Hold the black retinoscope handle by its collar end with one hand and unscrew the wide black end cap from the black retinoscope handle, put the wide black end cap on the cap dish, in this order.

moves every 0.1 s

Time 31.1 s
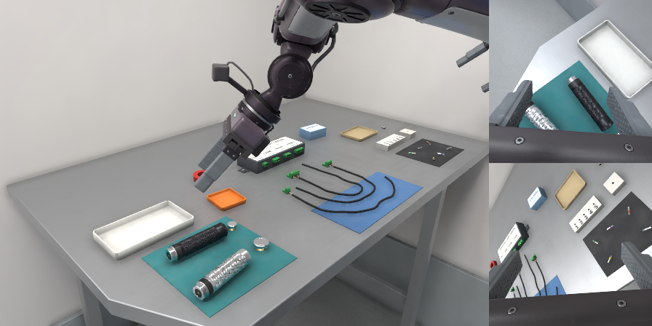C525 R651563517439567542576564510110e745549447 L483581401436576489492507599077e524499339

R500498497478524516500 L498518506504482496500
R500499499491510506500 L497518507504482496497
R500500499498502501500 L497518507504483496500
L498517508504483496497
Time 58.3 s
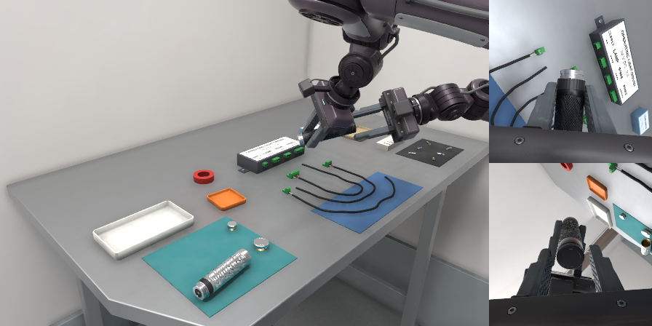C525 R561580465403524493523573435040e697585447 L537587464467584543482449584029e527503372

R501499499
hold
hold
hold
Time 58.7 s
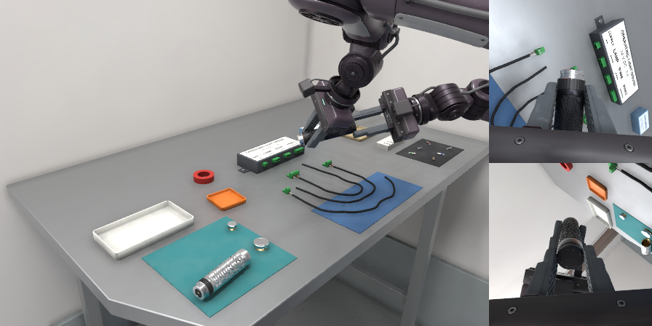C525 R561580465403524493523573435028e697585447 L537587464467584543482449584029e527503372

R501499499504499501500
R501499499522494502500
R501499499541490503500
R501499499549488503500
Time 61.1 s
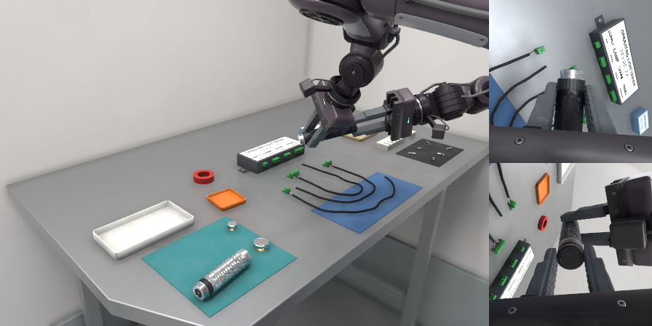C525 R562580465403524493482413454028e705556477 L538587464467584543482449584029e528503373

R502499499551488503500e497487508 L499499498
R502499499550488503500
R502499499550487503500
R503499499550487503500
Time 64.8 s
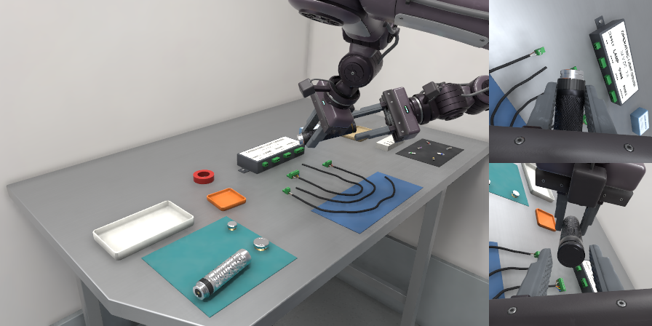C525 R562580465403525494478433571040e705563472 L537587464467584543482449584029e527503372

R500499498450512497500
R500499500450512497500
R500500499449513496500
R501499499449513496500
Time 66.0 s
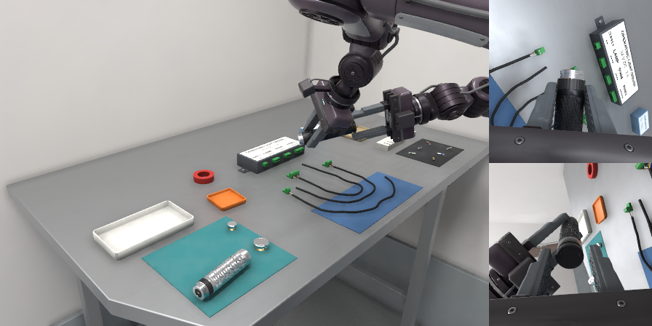C525 R562580465403524493524597504040e701581454 L537587464467584543482449584029e527503372

R501499499450513497500
R501499499453512497500
R500499499471507498500
Re494504494
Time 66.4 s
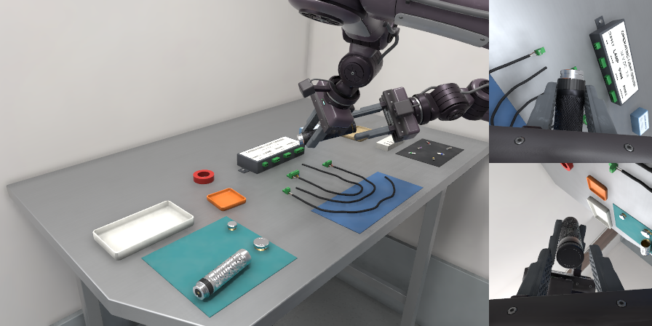C525 R561580465403524493523572434040e697586446 L537587464467584543482449584029e527503372

R501499499499500500500
R501499499500500500460
R501499499
hold
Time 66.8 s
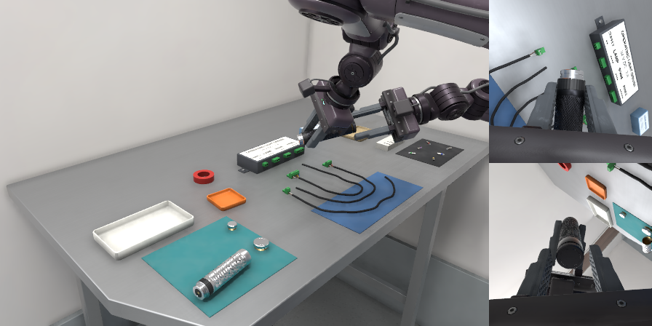C525 R561580465403524493523571433040e696586445 L537587464467584543482449584029e527503372

hold
hold
hold
R501499499504499501500
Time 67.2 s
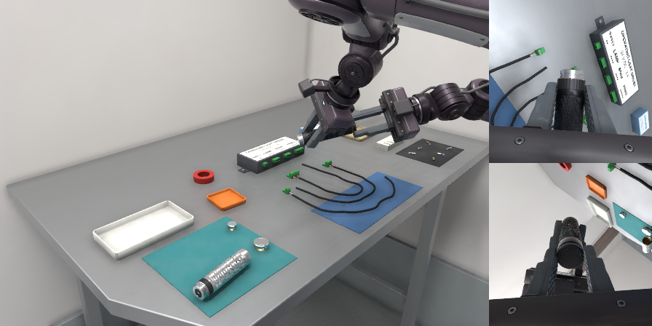C525 R561580465403524493523571434028e696586445 L537587464467584543482449584029e527503372

R501499499522495502500
R501499499541490503500
R501499500549487503500
R501500500550487503500
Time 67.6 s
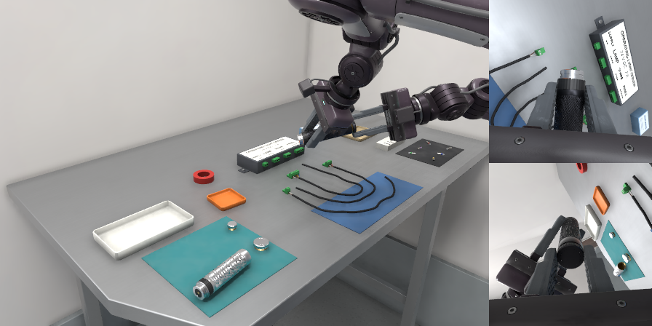C525 R561580465403524493525595481028e699583451 L537587464467584543482449584029e527503372

R501500499550487503500
R501500499550488503500e506485520
R501499498551487504500
R501499499551487503500
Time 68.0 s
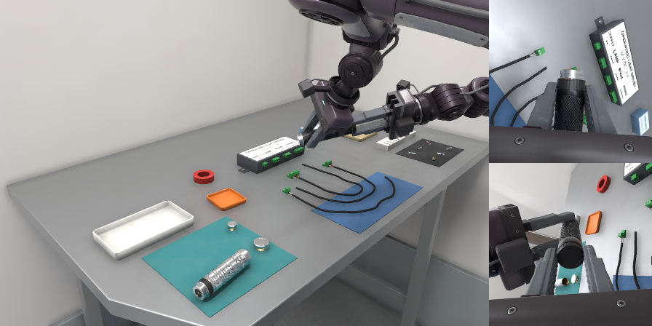C525 R561580465403524493518586548028e703576459 L537587464467584543482449584029e528503373

R501499499550487503500
R501500499550487503500
R501500499551487503500
R501499499550487503500
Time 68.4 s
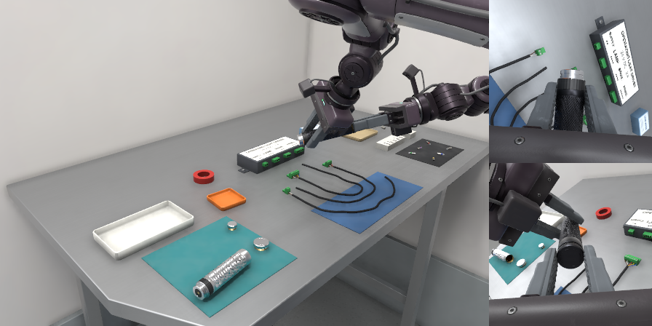C525 R562580465403524493500527596028e704571465 L537587464467584543481449584029e528503373

R501499499550487503500
R501500499551487503500
R501500499551487503500
R501500499550487503500e499486512
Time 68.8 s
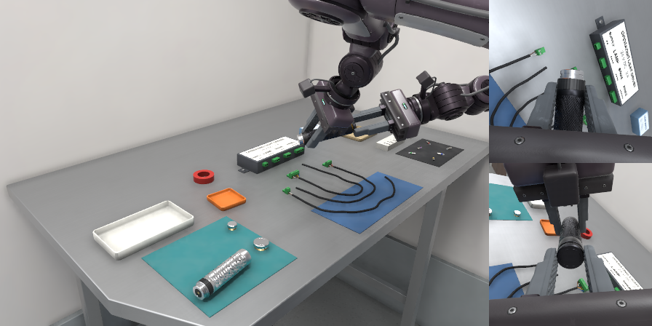C525 R562580465403524493480443580028e705565470 L537587464467584543481449584029e528503373

R502499499550487503500
R502499499550488503500
R502499499551488503500
R502500499551487503500
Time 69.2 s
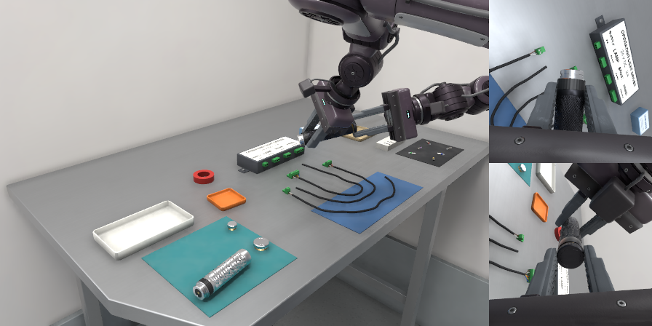C525 R562579465403524494475404513028e705560474 L538587464467584543482449584029e527503372

R502500499551487503500
R502500499550487503500
R502499499550487503500
R502499499550488503500e497487509
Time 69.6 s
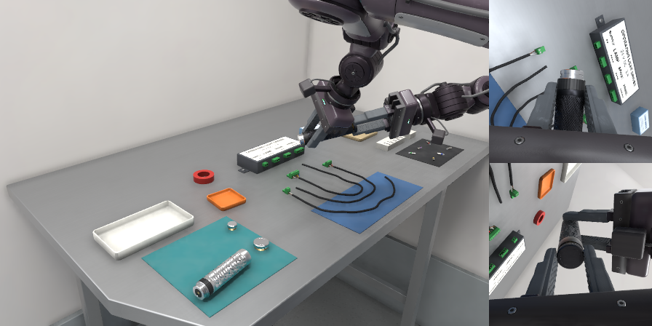C525 R562579465403524493483417447028e705555477 L538587464467584543482449584029e528503373

R502499499551488503500
R502499499551487503500
R503499499551487503500
R503499499550487503500
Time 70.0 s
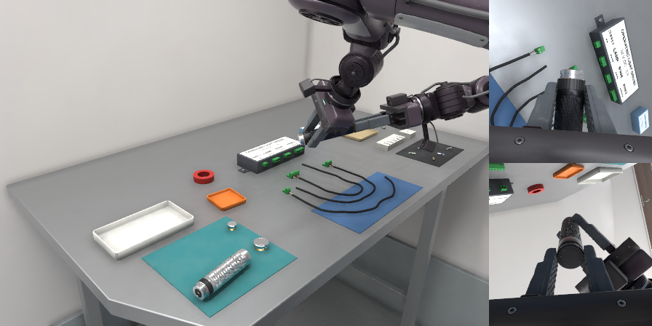C525 R562579465403524493504489401028e704550480 L538587464467584544482449584029e528503372

R503499499550487503500
R502499499550487503500
R502499499551487504500
R503499499547488503500
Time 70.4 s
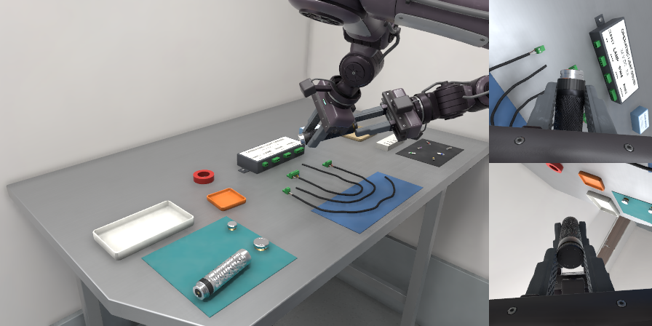C525 R562579465403524493521561424028e703546482 L538587464467584544482449584029e528503372

R503499499529493502500
hold
hold
R502499499500500500500
R502499499500500500512
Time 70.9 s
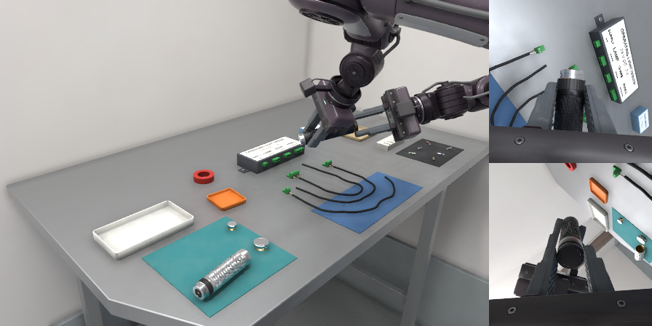C525 R562579465403524493524579444028e703545483 L538587464467584544482449584029e528503372

hold
hold
hold
hold
hold
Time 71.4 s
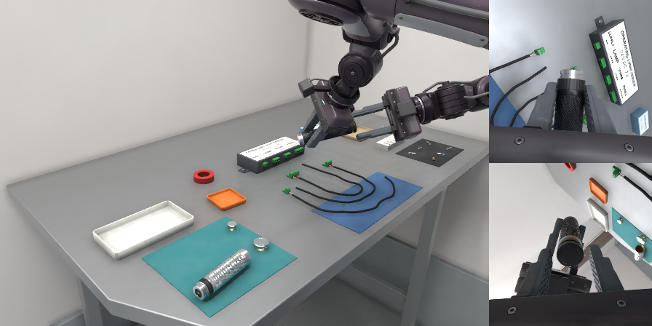C525 R563579465403524493524579443040e703545483 L537587464467584543482449584029e527503372

R501499499496501500500
R500500499478505499500
R500500499460510497500
R500499499452512497500e499507497
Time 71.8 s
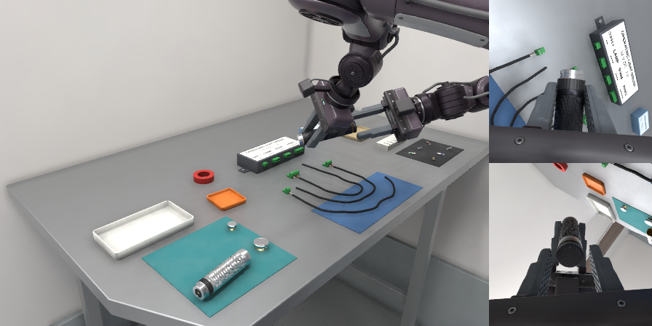C525 R563580465403524493521563426040e704547482 L537587464467584543482449584029e527503372

R500499498449513497500
R500499499449513496500
R500499499450513497500
R500499499450513497500
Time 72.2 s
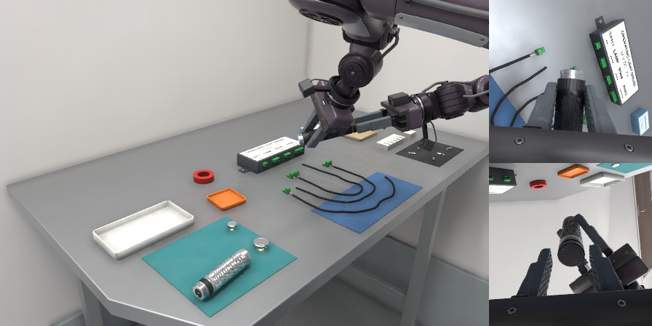C525 R563579465403524494502482402040e705551480 L537587464467584543482449584029e527503372

R500499499450512497500
R500499499450512497500
R500500499450513496500
R500500499449513496500
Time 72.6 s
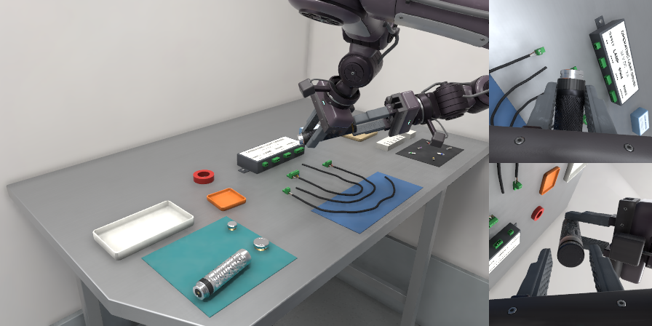C525 R562579465403524494483419444040e705555477 L537587464467584543482449584029e527503372

R500499498450513497500e498509495
R500499499450513497500
R500499499450512497500
R500500499450512497500
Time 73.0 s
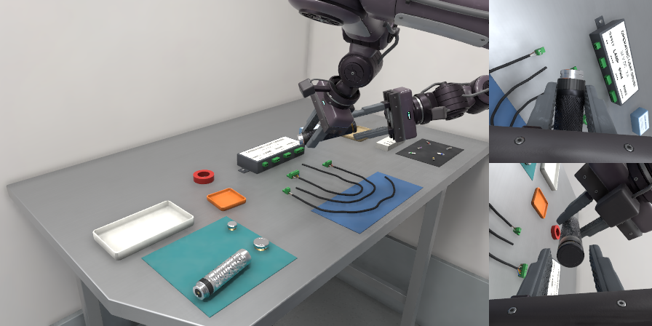C525 R562579465403524493475405520040e705560474 L537587464467584543482449584029e527503372

R499500499450513496500
R500499499449513496500
R500499499449513497500
R500500499450513497500
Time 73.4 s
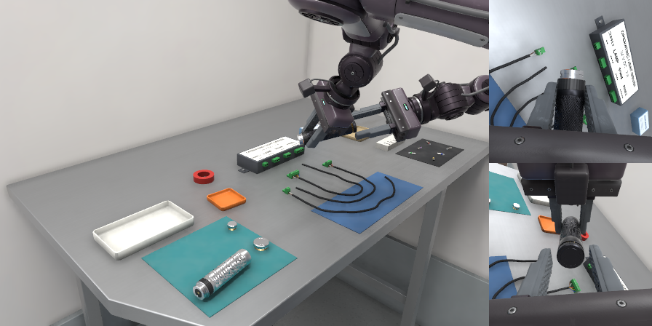C525 R562580465403525493480441578040e705566470 L537587464467584543482449584029e527503372

R500500499450512497500e497510492
R501499499450512497500
R501499499450513496500
R501499498449513496500
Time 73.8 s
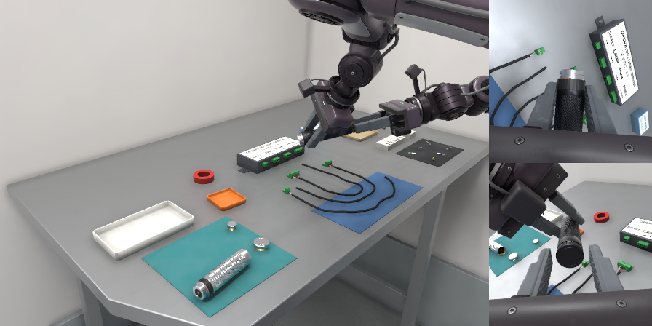C525 R562580465403524493497514599040e705571465 L537587464467584543482449584029e527503372

R500499499450512497500
R500499499450512497500
R500499499450513497500
R501499499450513497500
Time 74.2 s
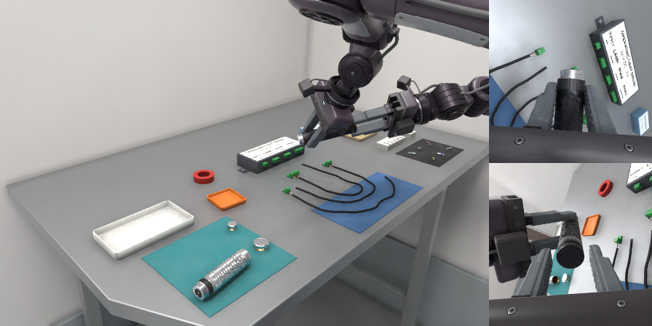C525 R562580465403524493517584551040e703577458 L537587464467584543482449584029e527503372

R501499499449513497500e492512486
R501499499450512497500
R501499499450512497500
R500500499450513496500
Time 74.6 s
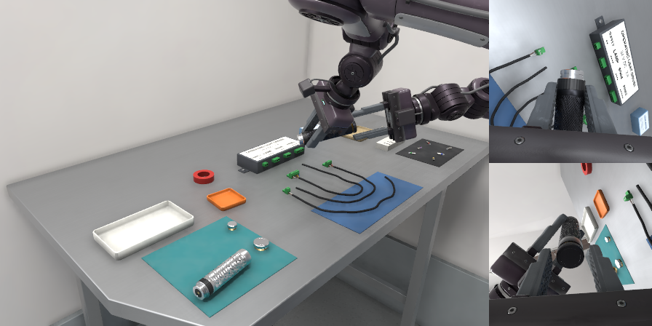C525 R562579465403524493525593474040e700583451 L537587464467584543482449584029e527503372

R500500499453512496500
R501499499471507498500e489509484
R501499500
R501499500499501500500
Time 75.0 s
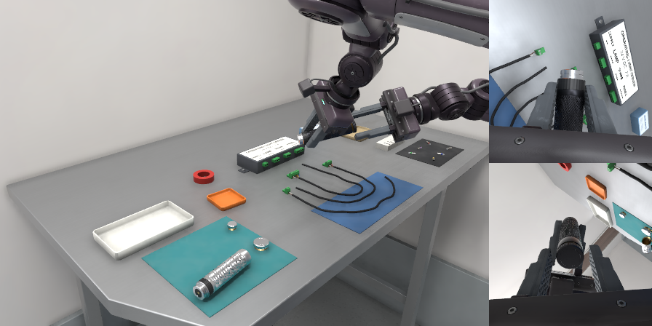C525 R562580465403524493523571434040e696587444 L537587464467584543482449584029e527503372

R501499499500500501460
hold
hold
hold
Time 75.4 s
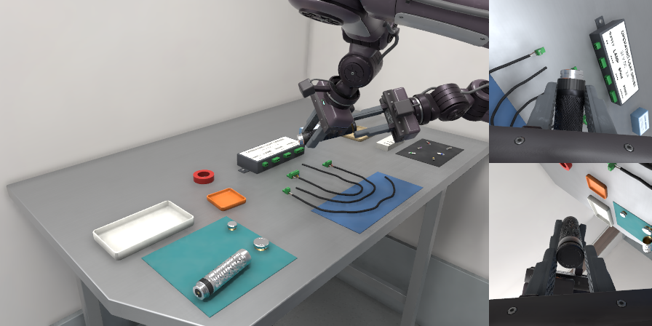C525 R562580465403524493522571433030e696587444 L537587464467584543482449584029e527503372

hold
hold
R501499499504499500500
R500499499522495501500
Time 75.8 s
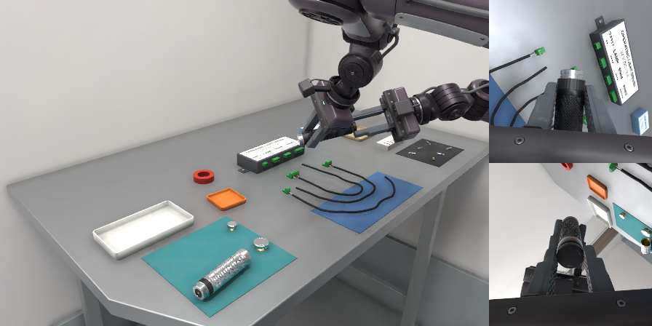C525 R562580465403524493523573435028e696587444 L537587464467584543482449584029e527503372

R500499499541490502500
R501500500549488503500
R501500500550487503500
R501500499550487503500
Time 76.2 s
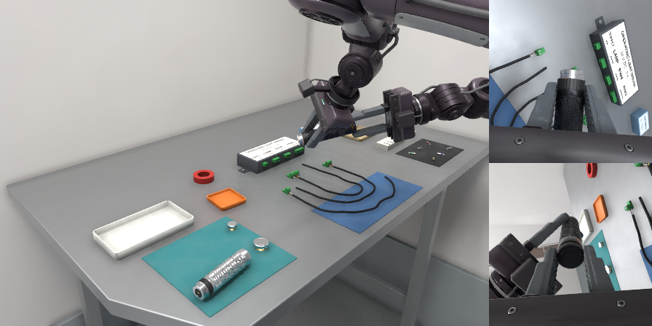C525 R562580465403524493524597501028e700582452 L537587464467584543482449584029e527503372

R501499499551488503500
R501499499551488503500e506485520
R501499499550487503500
R501500499550487503500
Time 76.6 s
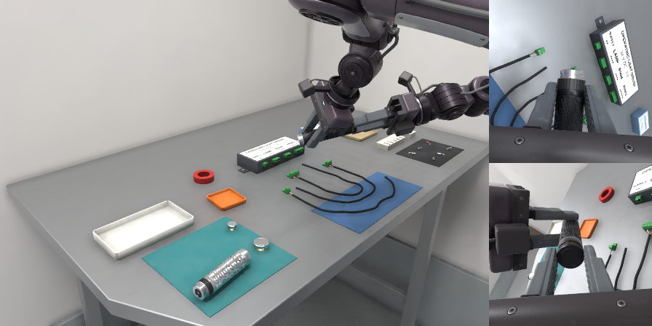C525 R562580465403524493512568572028e703576460 L537587464467584543482449584029e527503372

R501500499550487503500
R501499499551487503500
R500499499551487503500
R500499499550488504500
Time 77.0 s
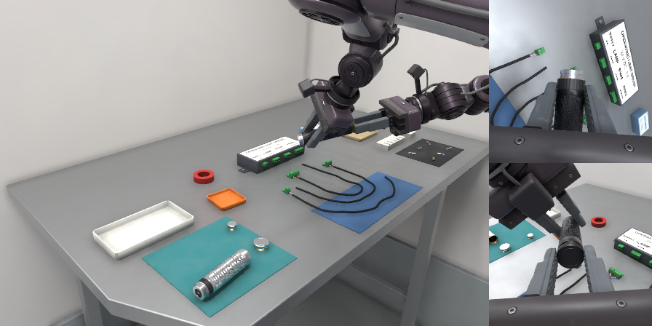C525 R562579465403525493490488599028e705570466 L537587464467584543481449584029e527503372

R501500499550488504500
R501500499551487503500
R501499499551487503500
R501499499550488503500e499486512
